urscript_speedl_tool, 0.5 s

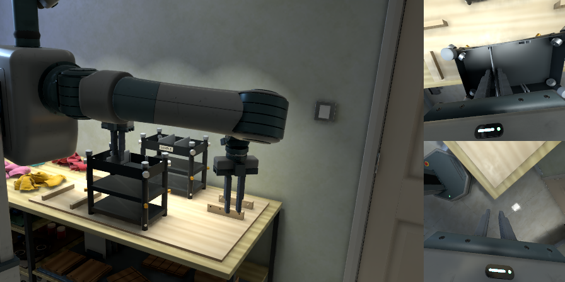R 90 496 1053, 0 100 0, 97 0 25, 25. L -361 474 1439, 0 100 0, 91 0 -42, 20. Base. Camera 1511, 1 26 97, 100 -5 0

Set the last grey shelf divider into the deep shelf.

speedl(in_tool([0.000, 0.000, 0.000, 0.00, 0.00, 0.00]), a=5) # right
rq_move(204) # right
speedl(in_tool([0.005, -0.003, -0.060, 0.00, 0.00, 0.01]), a=5) # left
rq_move(215) # left
set_base([0.000, 0.000, 0.000])
